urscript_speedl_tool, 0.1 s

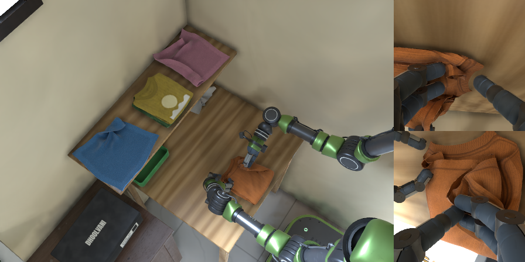R 149 1612 628, -29 87 -41, 50 50 71, 0, tips 0 -4 145, 12 4 147, -12 6 147. L 49 1663 577, 36 79 50, -81 0 58, 30, tips 0 24 146, 12 -23 147, -12 -23 147. Base. Camera 2493, -4 90 44, 100 4 0

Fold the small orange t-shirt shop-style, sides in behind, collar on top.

speedl(in_tool([-0.010, -0.025, -0.007, 0.00, 0.00, 0.00]), a=5) # right
rq_move(254) # right
set_thumb([0.000, 0.000, 0.000]) # right
set_index([0.000, 0.000, 0.000]) # right
set_middle([0.000, 0.000, 0.000]) # right
speedl(in_tool([0.000, 0.000, 0.000, 0.00, 0.00, 0.00]), a=5) # left
rq_move(194) # left
set_thumb([0.000, 0.000, 0.000]) # left
set_index([0.000, 0.000, 0.000]) # left
set_middle([0.000, 0.000, 0.000]) # left
set_base([0.000, 0.000, 0.00])
